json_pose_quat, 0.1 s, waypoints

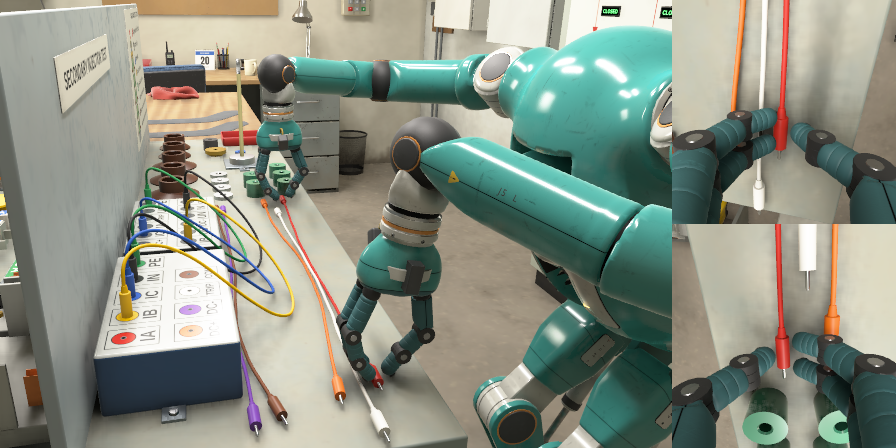R 497 -370 826, -2 1 -100, 100 0 -2, 13, tips 0 -16 145, 12 14 147, -12 14 147. L 486 263 820, 18 0 -98, -98 -1 -18, 10, tips 0 14 145, 12 -13 147, -12 -13 147. Base. Camera 667 805 1189, -22 -91 -34, -97 23 1
{"right": {"position": [0.497, -0.370, 0.826], "rotation": [0.010, -0.706, -0.708, 0.006], "gripper": 0.013, "thumb": [0.000, -0.016, 0.145], "index": [0.012, 0.014, 0.147], "middle": [-0.012, 0.014, 0.147]}, "left": {"position": [0.486, 0.263, 0.820], "rotation": [0.064, -0.709, 0.700, -0.062], "gripper": 0.010, "thumb": [0.000, 0.014, 0.145], "index": [0.012, -0.013, 0.147], "middle": [-0.012, -0.013, 0.147]}, "base": [0.000, 0.000, 0.000]}

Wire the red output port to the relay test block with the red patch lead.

{"right": {"position": [0.497, -0.370, 0.818], "rotation": [0.012, -0.706, -0.708, 0.002], "index": [0.012, 0.015, 0.147]}, "left": {"position": [0.490, 0.263, 0.818], "rotation": [0.002, -0.711, 0.703, -0.002], "thumb": [0.000, 0.014, 0.146]}}
